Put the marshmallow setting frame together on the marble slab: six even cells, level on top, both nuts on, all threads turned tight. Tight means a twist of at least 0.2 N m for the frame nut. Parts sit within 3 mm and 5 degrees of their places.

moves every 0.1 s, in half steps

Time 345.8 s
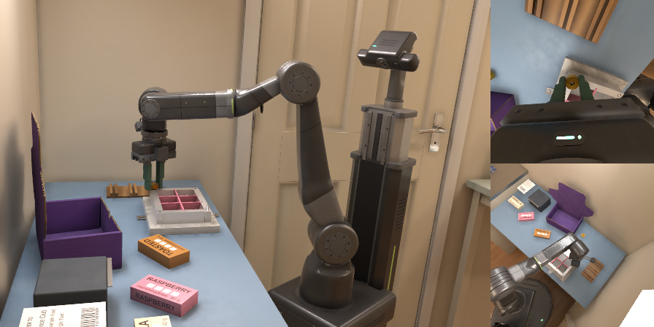C516 R446614564501600500580499559024e535534555

R502500500500610500500
R502500500500610500500
R502500500500610500500
R502500500500610500500
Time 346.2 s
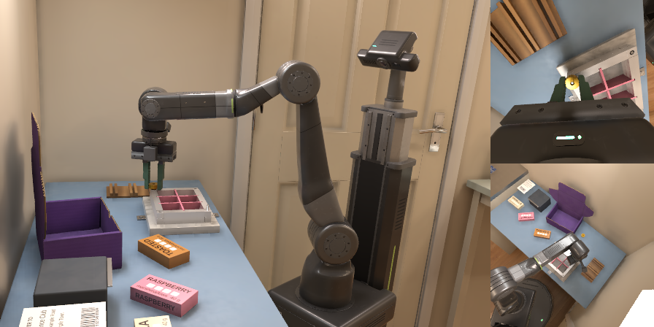C516 R446614564501600500598499480024e535534555

R502500500500610500500
R502500500500612500500
R502500500502612500500
R502500500500604500500
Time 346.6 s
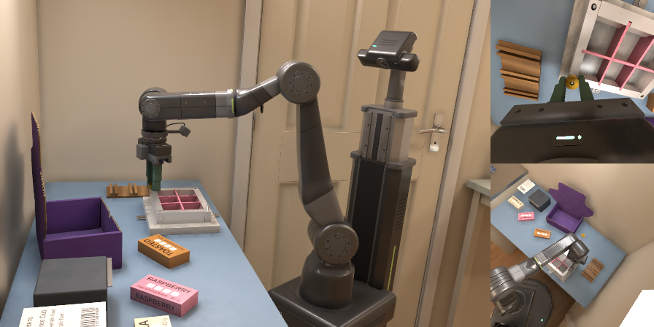C516 R446614564500600499551499414024e536534555

R502500500500570500500
R502500500500534500512
hold
hold
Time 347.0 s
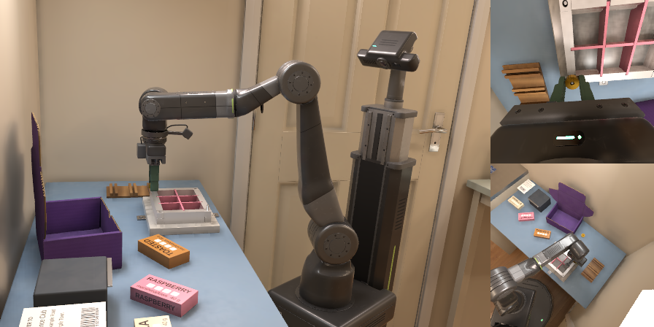C516 R446614564500600499529499404035e536534555

R502500500500500500500
R502500498500492500500
R502498498500454500500
R502498498500412500500
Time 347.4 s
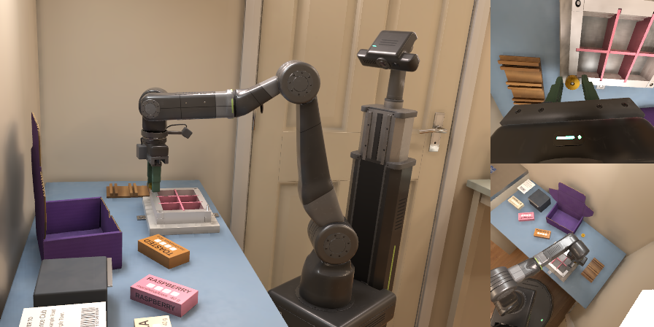C516 R446614564501600499551499414036e535534555

R502498500500394500500
R502498500500390500500
R502498500500390500500
R502498498500390500500
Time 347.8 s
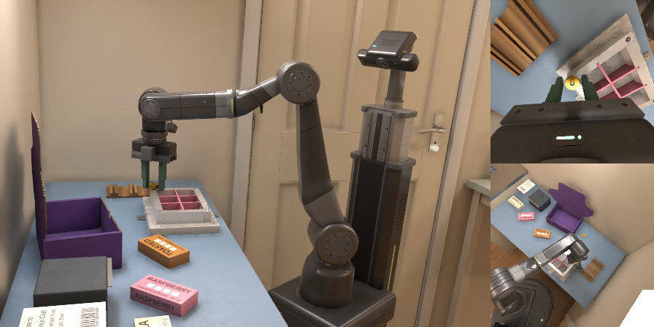C516 R446614564501600500598499480036e535534555

R502500498500390500500
R502500500500390500500
R502498500500390500500
R502498500500390500500
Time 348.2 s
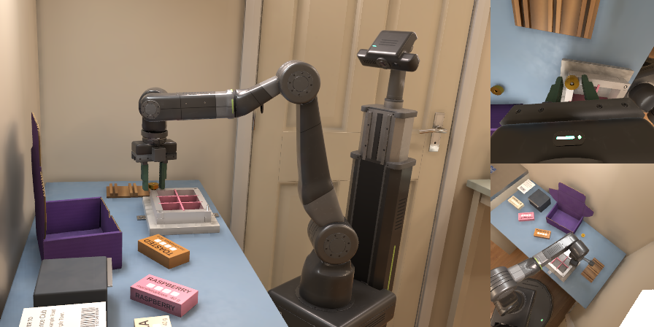C516 R446614564500600501581499559036e536534555

R502498498500390500500
R502498498500390500500
R502498500500390500500
R502500500500390500500
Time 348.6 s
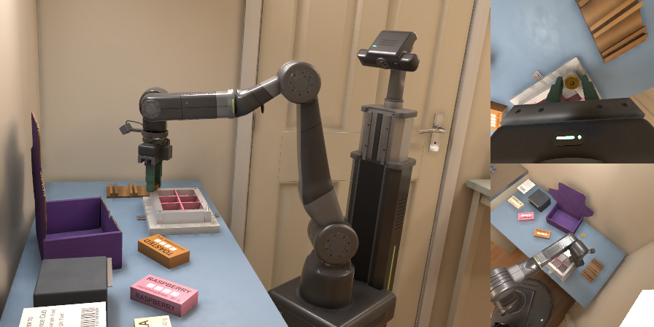C516 R446614564500600500510500599036e536534555

R502500500500390500500
R502498498500390500500
R502498498500390500500
R502498498500390500500
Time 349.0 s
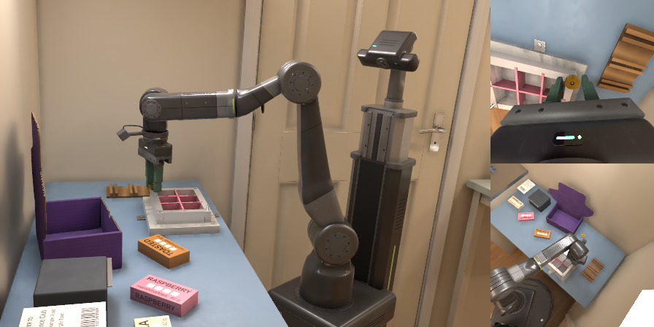C516 R446614564500600500433500574036e536534555

R502498500500390500500
R502498500500390500500
R502500500500390500500
R502500498500390500500
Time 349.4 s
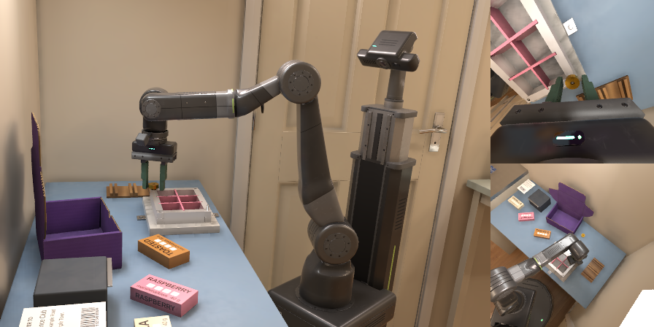C516 R446614564500600500400500500036e536534555

R502498498500390500500
R502498498500390500500
R502498500500390502500
R502498500500396502500
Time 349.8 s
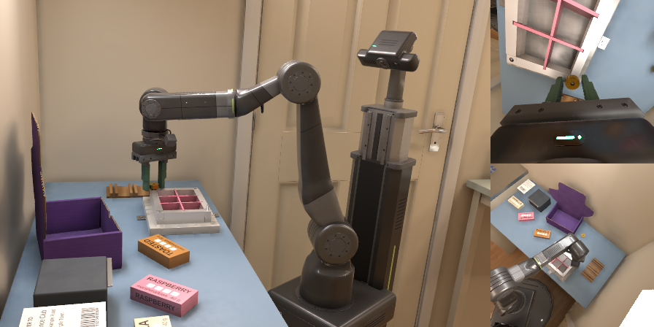C516 R446614564500600499433499426036e536534555

R502498500500430500500
R502500498500466500464
R502500498500488500500
hold
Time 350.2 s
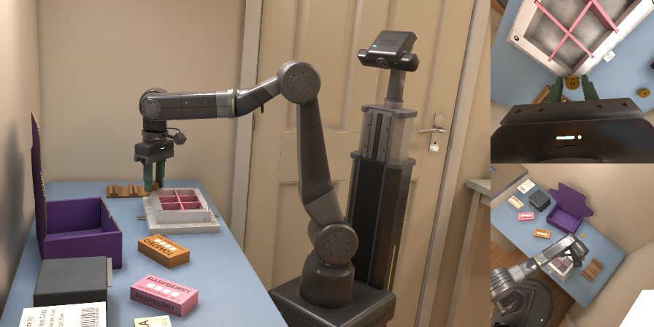C516 R446614564500600499453500412036e536534555

hold
hold
R502498500
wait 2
R502498500500546500500
